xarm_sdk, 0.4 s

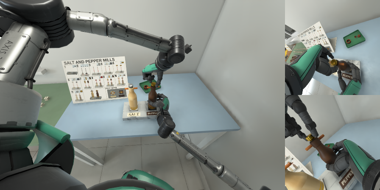R 500 122 115, 50 79 -35, 85 -52 5, 47, tips 15 14 124, 21 75 125, 4 75 125, -13 71 122, -28 90 109. L 502 129 227, 1 -1 -100, -51 -86 0, 17, tips 15 -24 124, 15 -70 125, 7 -43 74, -10 -40 66, -22 -39 60. Base. Head 21 40. Camera 113 30 530, 66 28 -70, 36 -93 -3
right.set_servo_cartesian([500.0, 121.9, 114.5, 171.3, -69.4, 66.9])
right.set_gripper_position(412)
right.move_thumb(15.1, 13.6, 124.3)
right.move_index(20.8, 75.3, 125.2)
right.move_middle(4.4, 75.0, 125.3)
right.move_ring(-12.7, 71.2, 122.0)
right.move_little(-27.9, 90.1, 109.0)
left.set_servo_cartesian([501.5, 129.1, 226.8, 179.8, -0.7, -30.6])
left.set_gripper_position(155)
left.move_thumb(15.1, -24.1, 124.3)
left.move_index(15.0, -69.7, 125.2)
left.move_middle(6.6, -43.5, 73.7)
left.move_ring(-10.1, -40.0, 66.1)
left.move_little(-21.7, -38.8, 59.8)
base.move(0.0, 0.0, 0.0)
head.move(21.4, 40.2)

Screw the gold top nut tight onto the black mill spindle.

right.set_servo_cartesian([500.1, 122.2, 114.0, 171.1, -69.2, 67.1])
right.set_gripper_position(281)
right.move_thumb(12.2, 31.8, 121.4)
right.move_index(20.6, 63.7, 122.6)
right.move_middle(4.4, 70.3, 124.1)
right.move_ring(-12.4, 67.7, 121.3)
right.move_little(-27.8, 90.2, 109.0)
left.set_servo_cartesian([500.3, 129.8, 225.4, 179.8, 0.0, -21.1])
left.set_gripper_position(156)
left.move_thumb(15.3, -24.3, 124.3)
left.move_index(14.9, -69.4, 125.2)
left.move_middle(6.5, -43.0, 73.3)
left.move_ring(-10.1, -40.5, 65.2)
left.move_little(-21.5, -38.8, 59.9)
head.move(21.3, 40.2)
